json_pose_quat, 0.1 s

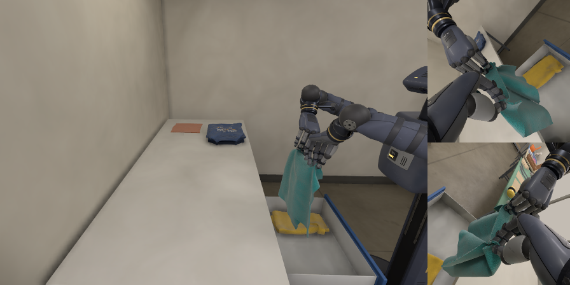R 543 51 1116, 21 -1 -98, 4 100 0, 2, tips 14 40 123, 20 58 125, 3 56 126, -13 50 121, -28 52 109. L 546 181 1116, 21 -1 -98, 3 100 0, 0, tips 17 -42 123, 22 -55 125, 9 -53 126, -13 -49 122, -28 -50 109. Base. Camera 899 899 1487, 0 -93 -38, -100 0 0
{"right": {"position": [0.543, 0.051, 1.116], "rotation": [0.107, 0.019, 0.994, -0.001], "gripper": 0.002, "thumb": [0.014, 0.040, 0.123], "index": [0.020, 0.058, 0.125], "middle": [0.003, 0.056, 0.126], "ring": [-0.013, 0.050, 0.121], "little": [-0.028, 0.052, 0.109]}, "left": {"position": [0.546, 0.181, 1.116], "rotation": [0.106, 0.017, 0.994, -0.002], "gripper": 0.000, "thumb": [0.017, -0.042, 0.123], "index": [0.022, -0.055, 0.125], "middle": [0.009, -0.053, 0.126], "ring": [-0.013, -0.049, 0.122], "little": [-0.028, -0.050, 0.109]}, "base": [0.000, 0.000, 0.000]}

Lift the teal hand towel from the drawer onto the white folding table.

{"right": {"position": [0.560, 0.035, 1.152], "rotation": [0.125, 0.018, 0.992, -0.006], "gripper": 0.000, "thumb": [0.021, 0.080, 0.099], "index": [0.020, 0.034, 0.114], "middle": [0.005, 0.043, 0.118], "ring": [-0.013, 0.050, 0.122]}, "left": {"position": [0.563, 0.165, 1.152], "rotation": [0.128, 0.017, 0.992, -0.001], "thumb": [0.021, -0.081, 0.098], "index": [0.020, -0.033, 0.113], "middle": [0.005, -0.038, 0.118], "ring": [-0.013, -0.048, 0.122], "little": [-0.028, -0.049, 0.110]}}
